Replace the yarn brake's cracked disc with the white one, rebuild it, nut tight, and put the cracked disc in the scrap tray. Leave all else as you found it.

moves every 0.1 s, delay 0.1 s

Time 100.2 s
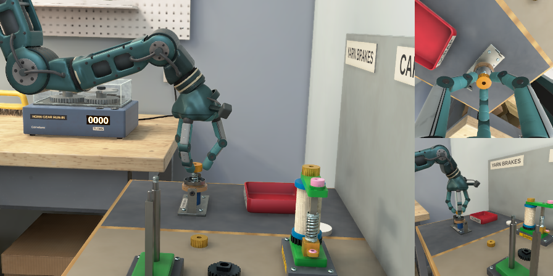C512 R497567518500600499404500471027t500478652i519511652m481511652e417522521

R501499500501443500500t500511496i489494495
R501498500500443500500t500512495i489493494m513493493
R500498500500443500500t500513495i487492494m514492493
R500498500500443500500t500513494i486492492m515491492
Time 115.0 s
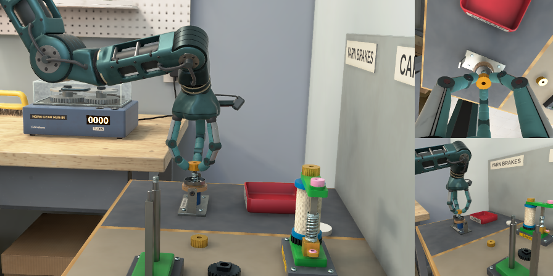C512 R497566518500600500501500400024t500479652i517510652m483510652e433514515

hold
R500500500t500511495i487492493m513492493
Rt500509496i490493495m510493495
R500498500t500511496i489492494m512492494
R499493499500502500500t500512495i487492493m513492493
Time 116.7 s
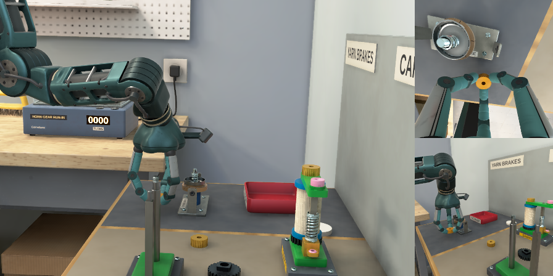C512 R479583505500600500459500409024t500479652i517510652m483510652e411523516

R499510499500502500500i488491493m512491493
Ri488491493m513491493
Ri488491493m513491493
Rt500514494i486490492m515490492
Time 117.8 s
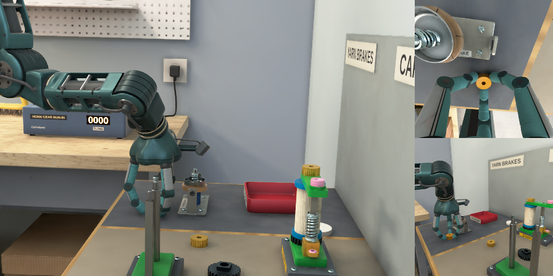C512 R479586505500600500455500411027t500478652i519511652m481511652e410524516

R500499500500501500500
R500492501t500491500i508504500m492504500
R501482501500501500500t500489500i510506500m490506500
R502469502500502500500t500491500
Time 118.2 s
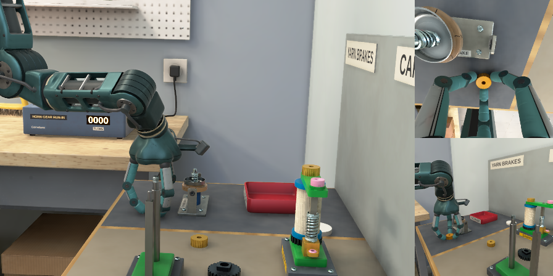C512 R479584505500600500454500411037t500472652i523513652m477513652e410524516

R505459503t500496500
R513455508500503500500m498501500
R521458514500503500500
R529469520500503500500
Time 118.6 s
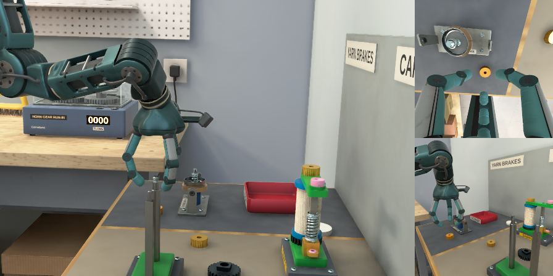C512 R482568507500600500451500413052t500466652i530517652m470517652e414523516

R534482523500503500500
R532499522500503500500
R525513517500503500500
R514525511
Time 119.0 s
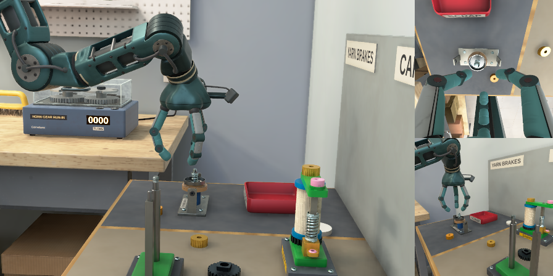C512 R495563516500600499447499415052t500466652i530517652m470517652e423519517

R507530505501502500500
R502526501
R500517500500500499500
R500508500
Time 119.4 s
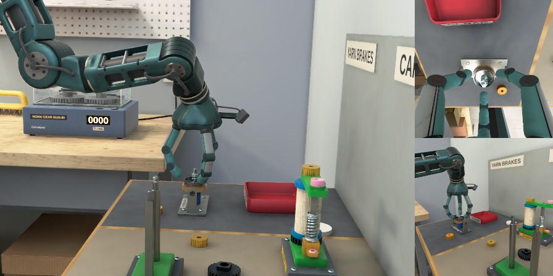C512 R498573518499600500445500416052t500466652i530517652m470517652e424519518

R499503500
hold
hold
Rt500505500i496498500m504498500
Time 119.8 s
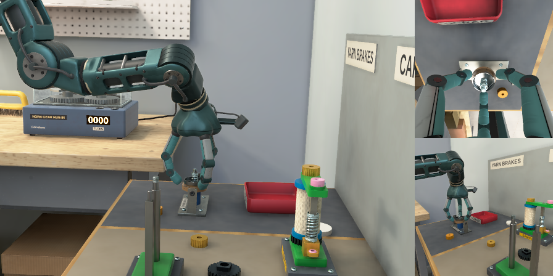C512 R497575518500600500446500416052t500466652i530517652m470517652e423519518

hold
Rt500505500i496498500m504498500
Rt500505500i496498500m504498500
Rt500505500i496498500m504498500
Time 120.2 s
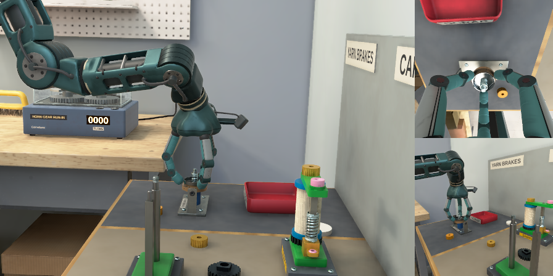C512 R497575518500600500446500416044t500470653i526515652m474515652e423519518

Rt500499500i496498500m504498500
Rt500503499i497498499m503498499
Rt500507497i492496497m508496497
Rt500512496i488493495m512493495
Ri488493495m512493495
R500496500m512493495
R500488500
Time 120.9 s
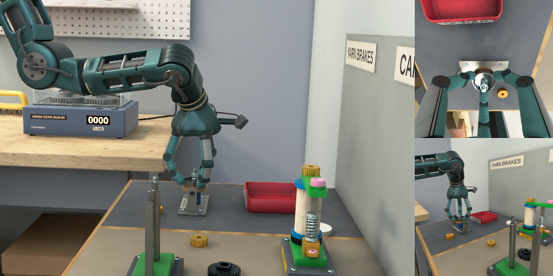C512 R497575518500600500446500416039t500473652i524514652m476514652e423519518

R500481500
R500477500
R500473500
R499468500
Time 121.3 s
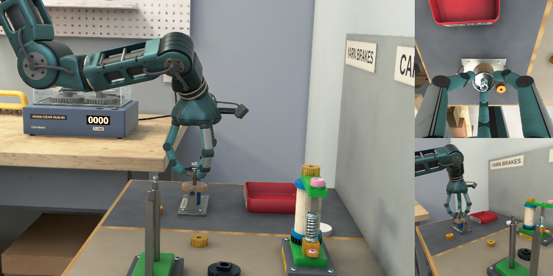C512 R498567518500600500446500416039t500473652i524514652m476514652e424519518

R496467501
R491471503
R486485505
R481504506
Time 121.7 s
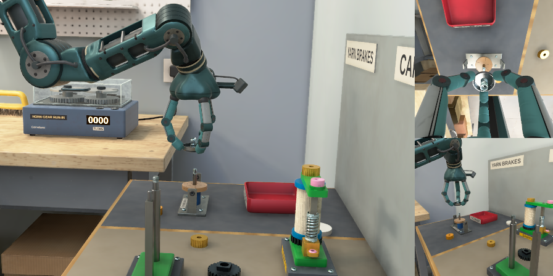C512 R495554519501600500446500416039t500473652i524514652m476514652e424519518

R479520507500499501500
R479530507
R481535506500499500500
R483538505
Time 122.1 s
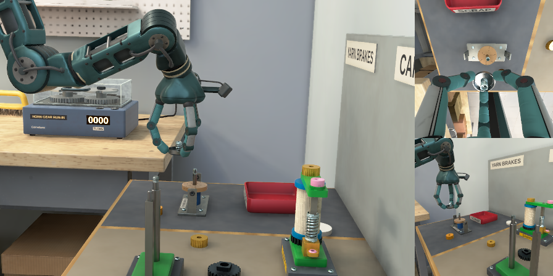C512 R487563522500600500447500415039t500473652i524514652m476514652e414523520

R485538504500499500500
R486538504
R488534504
R491528503
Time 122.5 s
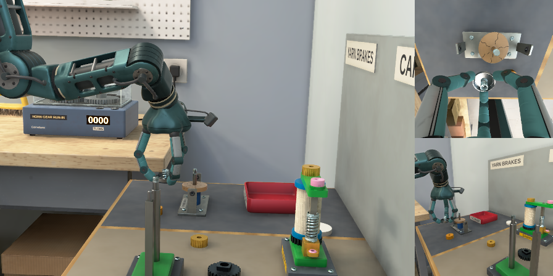C512 R481579523500600500448500415039t500473652i524514652m476514652e406525522

R495521502
R498514501
R500507500
hold
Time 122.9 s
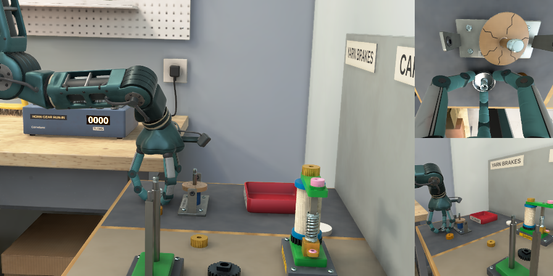C512 R479586524500600500448500415039t500473652i524514652m476514652e405525522

R500502500
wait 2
Rt500505499i494496498m506496498
R500502500500501500500t500501500i499500500m501500500
Rt500499500i501500500m499500500
R500502500500501500500t500498500i501501500m499501500
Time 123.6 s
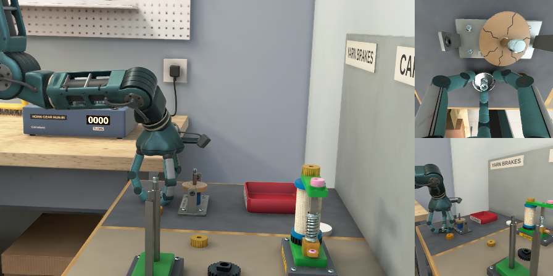C512 R479586524500600500447500415040t500472653i525514652m475514652e405525522

R500502500500501500500t500498500i502501500m498501500
R499501500500502500500t500500499i499500500m500500501
R499494500t500494500i505503500m495503500
R500485500t500489500i509505500m490506500
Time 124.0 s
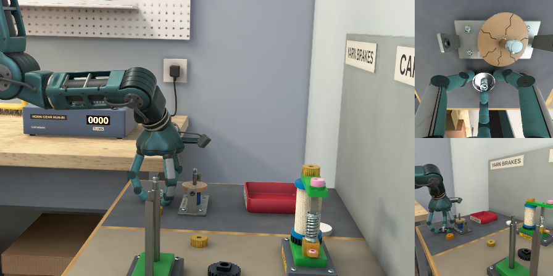C512 R479586524501600500445500416043t500470652i526515652m474515652e404526522

R505471498t500490500
R511462497t500495500i505503500m495503500
R518458494i501501500m499500500
R524460492500500501500t500501500
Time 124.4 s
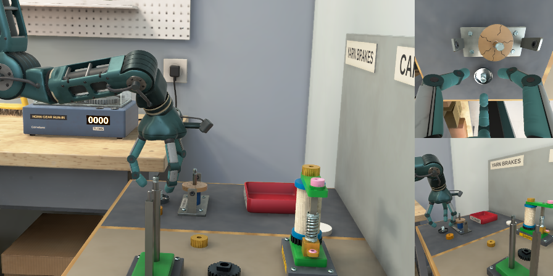C512 R482574523501600500445500416063t500460652i534520652m466520652e409524521

R529469491
R530481491
R526501492
R520517493
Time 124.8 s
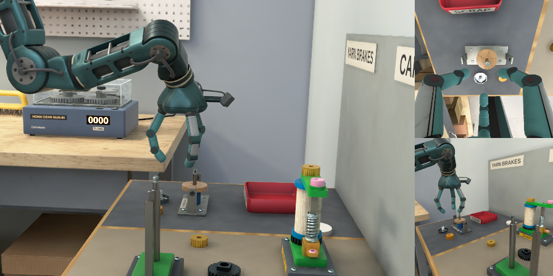C512 R493563520500600500445500416061t500461652i534519652m466520652e422520518

R511528496
R504530498
R501524500
R500516500
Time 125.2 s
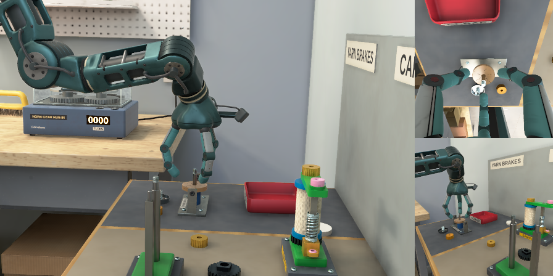C512 R497574518499600500445500416061t500461652i534519652m466520652e424519518

R500507501
hold
R500500500
hold
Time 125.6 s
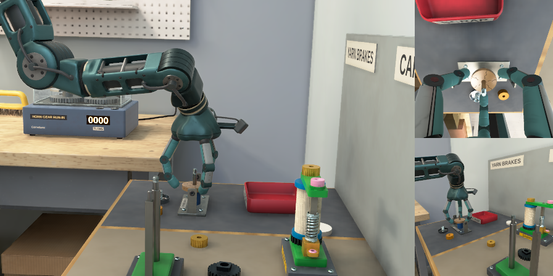C512 R497577518500600500445500416061t500461652i534519652m466520652e423519518

Rt500502500i498499500m502499500
Rt500505500i496498500m504498500
hold
Rt500505500i496498500m504498500
Rt500504500i496498500m504498500
Rt500505500i496498500m504498500
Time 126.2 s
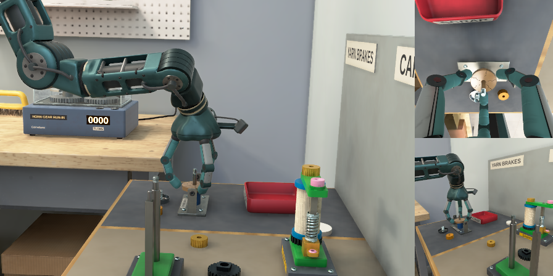C512 R497577518500600500445500416052t500466652i530517652m470517652e423519518

Rt500499500i496498500m504498500
Rt500504499i495497499m504497499
Rt500510496i488493495m512493495
Rt500517494i481489492m519489492
R500499500t500517494i480488491m520488491
R500492500
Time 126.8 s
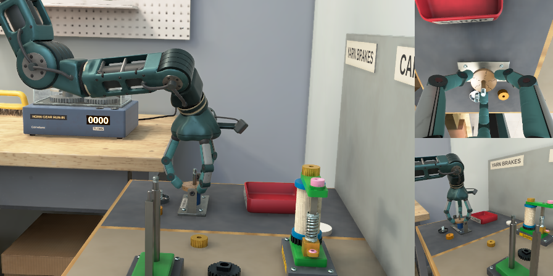C512 R497577518500600500445500416047t500468652i527516652m473516652e423519518

R500484500
R500477500
R500474500
R501471500
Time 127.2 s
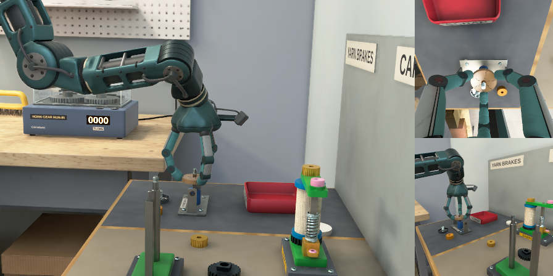C512 R497570518500600500445500416046t500468652i527516652m473516652e424519518

R501469498
R503469493500501500500
R505473485
R511483474500502500500
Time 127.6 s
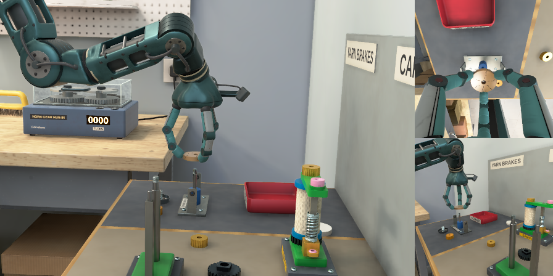C512 R498558516500600500445500417046t500468652i527516652m473516652e427517516

R515494463500503500500
R517507459500503501500
R516518460500502500500
R512532468500502500500
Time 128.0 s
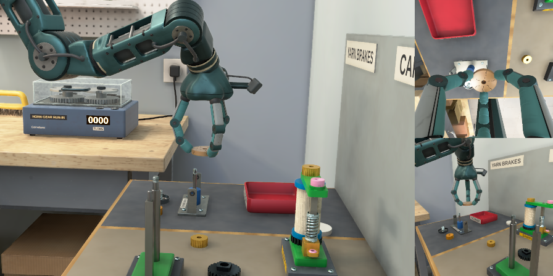C512 R504557502500600500442500419046t500468652i527516652m473516652e434512508

R508542477500503500500
R505549487499503500500
R503549492499503499500
R501541497
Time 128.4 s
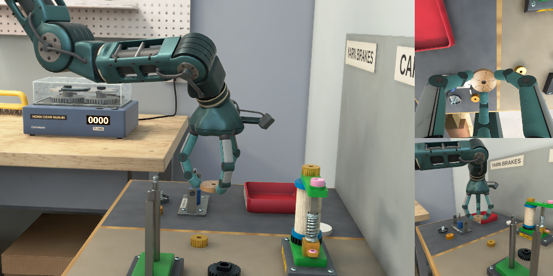C512 R507575493499600500439500421046t500468652i527516652m473516652e437509504

R501530499500501499500
R501519500
R500511500
R499505500
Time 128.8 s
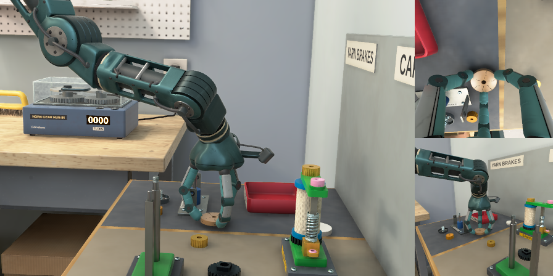C512 R508586492500600500438500422046t500468652i527516652m473516652e440506503

hold
hold
R500502501500501500500t500512496i486491494m514491494
Rt500504499i495497499m505497499
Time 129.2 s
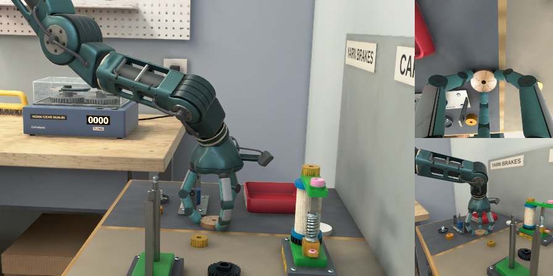C512 R508586492500600500438500422046t500468652i527515652m473516652e440506503

R500502501500501500500t500499500i501500500m499500500
R499502501500502500500t500499500i501501500
R499502501t500498500i502501500m498501500
R499501501t500500499i499500500m499500500
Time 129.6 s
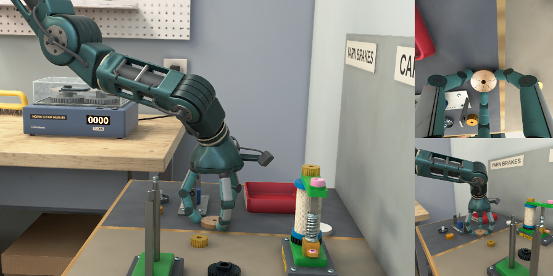C512 R508586492501600500436500423050t500466652i528516652m472516652e439507504

R499494500500501500500t500497500i503501500m497502500
R500484500500502498500t500496500i504502500m496502500
R506470499500503493500t500497500
R511461498500505489500t500498500
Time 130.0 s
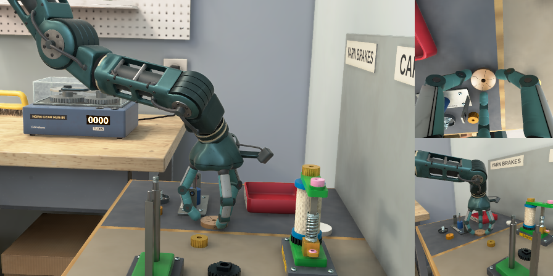C512 R508582492503600500434501425056t500463652i531518652m469518652e435510505

R519458497500506486500
R526461496500507484500
R531466495500507483500m499500501
R533470494499508483500
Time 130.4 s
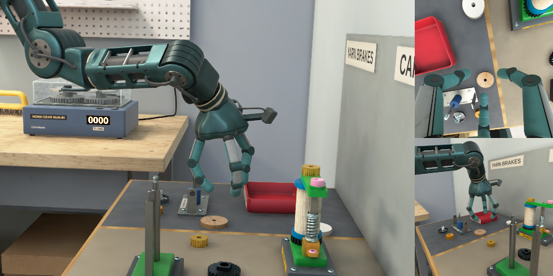C512 R517566491523597498430516431059t500462652i532519652m467519652e431513506

R535474494499508483500
R536476494499507483500i501500500
R536478494500507483500
R537478494500507482500
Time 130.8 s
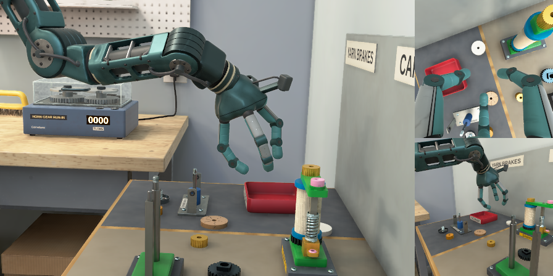C512 R532555488545589494428532438060t500462652i533519652m467519653e434512506

R539480493499508482500
R541481493499507483500
R542482494499507484500
R540484494500506485500
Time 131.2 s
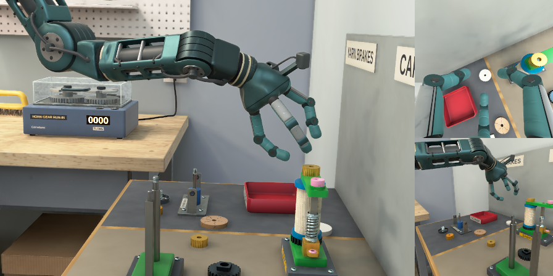C512 R549546485564576488432549445060t500462652i533519652m467519653e440507506

R531488495500505489500
R520492496499503493500
R510496498
hold
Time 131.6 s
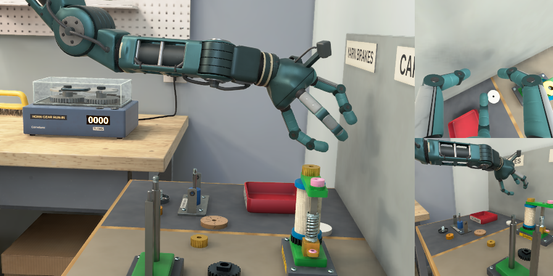C512 R561541483573566483436557449060t500462652i533519652m467519653e447501505

hold
hold
hold
R500504500e500504500
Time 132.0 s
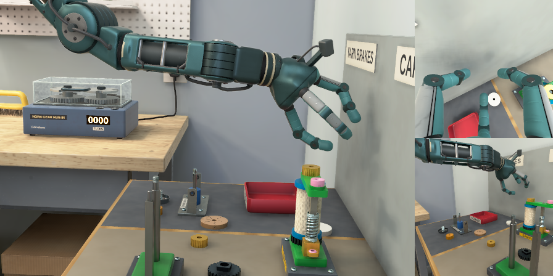C512 R561541483573566483436557449060t500462652i533519652m467519653e447501505

R500510500e500511500
R500518500e500519500
R500524500e500522500
R500529501e501522500
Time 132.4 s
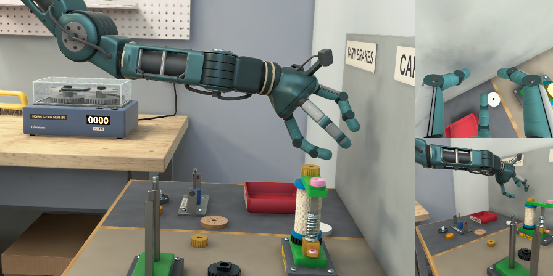C512 R561548483573566483436557449060t500462652i533519652m467519653e447507505

R501527500e501521500
R500524500e501522500
R500521500e500522500
R500522500e500522500
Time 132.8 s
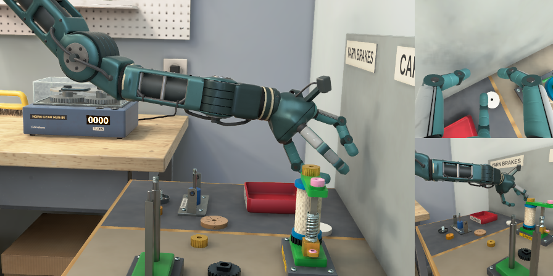C512 R561559483573566483436557449060t500462652i533519652m467519653e447516505

R500522500e500523500
R500523500e500523500
R500522500e499523500
R500521500e499523500
